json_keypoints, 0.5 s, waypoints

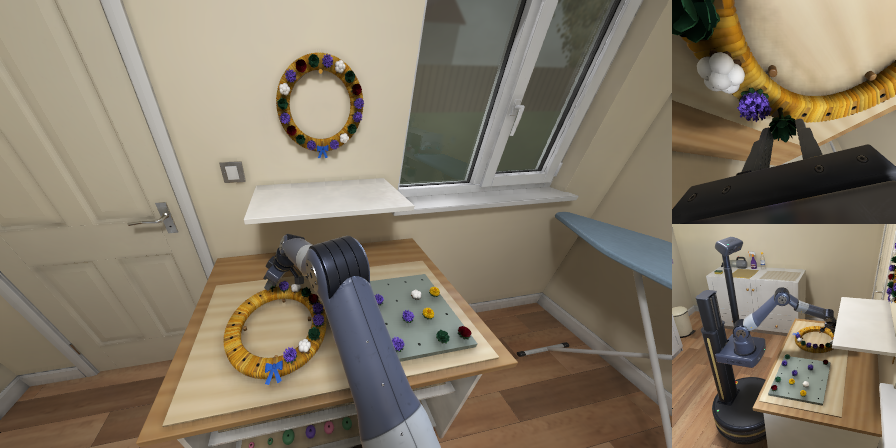R 677 269 83, 24 44 -87, -87 50 1, 35. Base. Head -10 30. Camera 31 138 691, 85 -15 -50, -17 -98 0
{"arm": {"points": [647.4, 216.2, 186.6, 700.4, 254.9, 82.5, 653.0, 282.1, 82.8]}, "base": [0.0, 0.0, 0.000], "head": [-0.175, 0.524]}

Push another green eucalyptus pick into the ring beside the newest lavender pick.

{"arm": {"points": [646.0, 215.2, 155.2, 684.3, 263.0, 51.5, 667.0, 273.0, 51.6]}, "base": [0.0, 0.2, 0.000]}
